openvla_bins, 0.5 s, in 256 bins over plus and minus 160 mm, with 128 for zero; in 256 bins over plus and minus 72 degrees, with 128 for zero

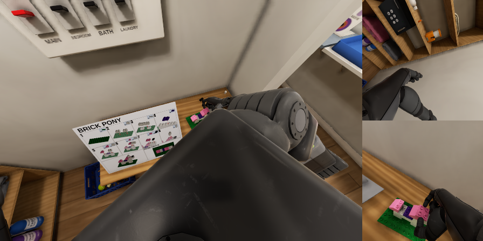R 149 -55 729, -28 55 79, -45 -80 39, 17, tips 18 24 107, 18 68 107, 7 45 63, -10 43 56, -22 41 51. L -634 75 308, -52 -81 27, 81 -57 -15, 96, tips 15 12 123, 21 -106 124, 4 -106 125, -13 -107 122, -28 -104 102. Base. Head -44 62. Camera 1437, 0 -47 -88

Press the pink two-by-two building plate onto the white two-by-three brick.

128 128 128 128 128 128 73 127 123 128 127 134 128 128 127 134 128 127 131 128 126 131 128 128 128 128 128 128 255 128 128 128 128 128 128 128 128 128 128 128 128 128 128 128 128 128 128 128 128
